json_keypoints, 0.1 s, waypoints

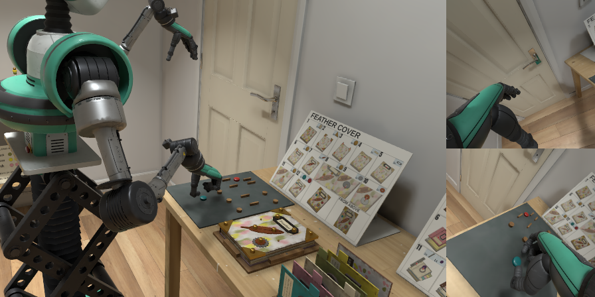R 389 -153 17, -1 1 -100, 99 15 -1, 16, tips 17 25 107, 17 69 108, 6 43 74, -10 40 66, -21 39 60. L 537 259 383, 0 0 -100, -100 0 0, 96, tips 15 12 123, 21 -106 124, 4 -106 125, -13 -107 122, -28 -104 102. Base. Camera -260 -1100 651, 56 74 -38, 81 -58 7
{"right": {"points": [390.3, -153.5, 136.7, 370.6, -155.4, 17.0, 406.5, -149.9, 16.5], "thumb": [17.5, 24.8, 106.5], "index": [17.3, 68.9, 107.8], "middle": [6.5, 43.3, 74.0], "ring": [-9.9, 40.0, 65.9], "little": [-21.2, 38.8, 59.7]}, "left": {"points": [537.1, 259.3, 502.5, 478.8, 259.4, 382.6, 594.8, 259.3, 382.4], "thumb": [15.0, 12.0, 123.1], "index": [21.1, -105.7, 124.2], "middle": [4.0, -106.2, 125.3], "ring": [-12.6, -106.9, 121.5], "little": [-28.2, -104.4, 102.2]}, "base": [0.0, 0.0, 0.000]}

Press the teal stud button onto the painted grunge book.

{"right": {"points": [390.3, -154.1, 136.7, 370.3, -155.6, 16.9, 406.9, -150.1, 16.5], "thumb": [17.0, 24.8, 106.6], "index": [17.3, 68.4, 107.8], "middle": [6.5, 44.1, 73.1], "ring": [-9.9, 40.1, 65.4], "little": [-20.9, 38.7, 59.8]}, "left": {"points": [536.6, 259.2, 502.0, 478.6, 259.2, 382.0, 594.6, 259.2, 381.9]}}
